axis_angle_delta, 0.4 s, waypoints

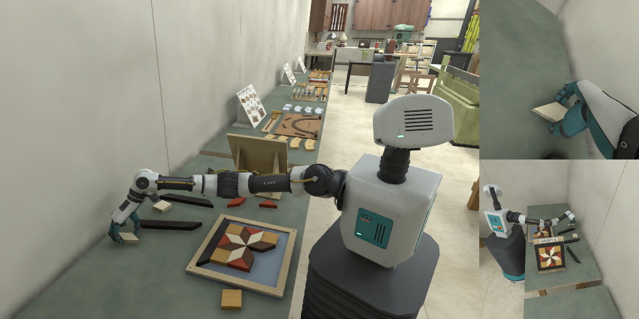R 438 -737 24, 0 0 -100, 100 -9 0, 50, tips 15 14 124, 24 79 126, 7 79 126, -10 40 66, -21 39 59. Base. Camera 797 122 745, -68 -59 -43, -66 75 1

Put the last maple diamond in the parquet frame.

position: -0.1 0.0 -0.2; rotation: -0.96 -0.25 0.10 0.2; gripper: 4.8; thumb: 0.0 0.3 0.0; index: 0.0 -0.2 0.0; middle: 0.0 -0.3 0.0; ring: 0.0 0.0 0.0; little: 0.0 0.0 -0.1
base: 0.0 0.0 0.0
